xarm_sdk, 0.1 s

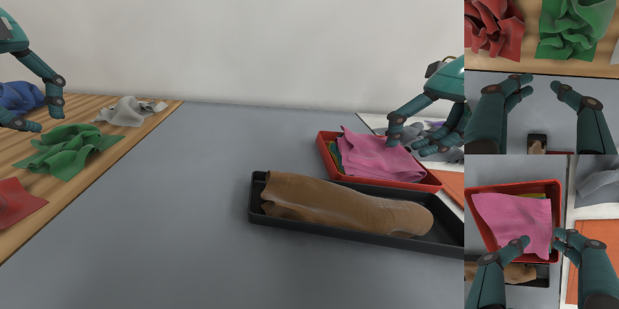R 523 -260 69, -1 10 -99, 2 -99 -11, 36, tips 0 -27 145, 12 26 146, -12 26 147. L 369 369 133, 0 0 -100, 100 4 -1, 27, tips 0 23 146, 12 -22 146, -12 -21 146. Base. Head 12 38. Camera 192 18 248, 77 16 -62, 21 -98 0
right.set_servo_cartesian([523.4, -260.1, 68.7, -174.0, 0.4, 1.4])
right.set_gripper_position(245)
right.move_thumb(0.0, -27.3, 145.4)
right.move_index(11.5, 26.5, 146.4)
right.move_middle(-11.5, 25.8, 146.6)
left.set_servo_cartesian([368.9, 369.2, 133.1, -179.7, 0.3, 92.3])
left.set_gripper_position(183)
left.move_thumb(0.0, 22.8, 145.5)
left.move_index(11.5, -21.5, 146.4)
left.move_middle(-11.5, -21.2, 146.5)
base.move(0.0, 0.0, 0.0)
head.move(12.1, 38.0)

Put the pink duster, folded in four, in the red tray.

right.set_servo_cartesian([523.4, -260.2, 72.2, -174.4, 0.3, 1.4])
right.set_gripper_position(249)
right.move_thumb(0.0, -27.4, 145.4)
right.move_index(11.5, 27.3, 146.5)
right.move_middle(-11.5, 26.0, 146.1)
left.set_gripper_position(187)
left.move_thumb(0.0, 23.6, 145.6)
left.move_middle(-11.5, -21.3, 146.4)
base.move(0.1, 0.0, 0.0)
